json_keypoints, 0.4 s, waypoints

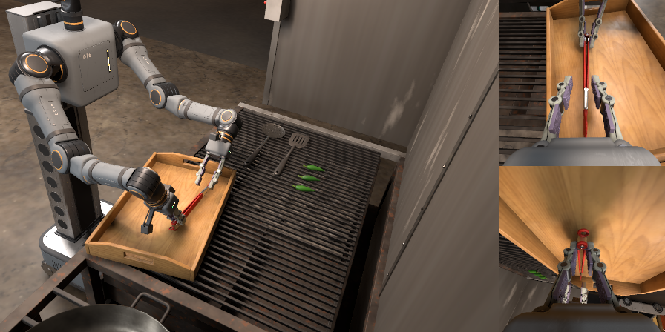R 637 -280 37, 14 46 -88, -99 -1 -16, 14. L 645 -126 76, 4 -81 -59, -100 -5 -1, 34. Camera 1083 -987 869, -26 76 -59, 91 40 11
{"right": {"points": [620.3, -335.5, 141.8, 653.9, -280.2, 39.3, 620.1, -280.4, 33.8]}, "left": {"points": [639.9, -29.3, 146.9, 618.1, -127.3, 75.8, 672.2, -124.8, 76.5]}}

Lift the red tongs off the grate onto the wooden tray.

{"right": {"points": [593.0, -394.6, 139.9, 626.7, -344.4, 35.8, 606.9, -341.5, 32.7]}, "left": {"points": [668.3, 63.8, 162.9, 652.4, -33.8, 88.8, 710.9, -26.7, 90.4]}}
